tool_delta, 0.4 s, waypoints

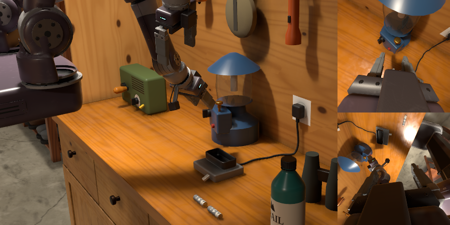R 2 280 1244, -4 94 34, -64 24 -73, 94. L 74 508 1514, 45 72 53, 75 1 -66, 49. Camera 1538, -2 33 94, 100 6 0

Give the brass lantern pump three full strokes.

R501499500 L535507567500500500500
